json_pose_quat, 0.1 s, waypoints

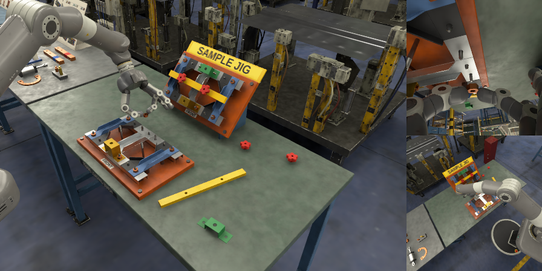R 681 -146 131, -25 -51 -82, 78 -61 14, 12, tips 0 -21 158, 30 94 176, 0 14 161, -30 94 177. Base. Camera -210 -727 812, 75 29 -60, 37 -93 1
{"arm": {"position": [0.681, -0.146, 0.131], "rotation": [0.188, 0.868, 0.399, -0.229], "gripper": 0.012, "thumb": [0.000, -0.021, 0.158], "index": [0.030, 0.094, 0.176], "middle": [0.000, 0.014, 0.161], "ring": [-0.030, 0.094, 0.177]}, "base": [0.000, 0.000, 0.000]}

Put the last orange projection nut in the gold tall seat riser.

{"arm": {"position": [0.649, -0.126, 0.137], "rotation": [0.107, 0.947, 0.121, -0.276], "gripper": 0.000, "thumb": [0.000, -0.013, 0.154], "index": [0.030, 0.094, 0.177], "middle": [0.000, 0.004, 0.155]}, "base": [0.000, 0.000, 0.001]}
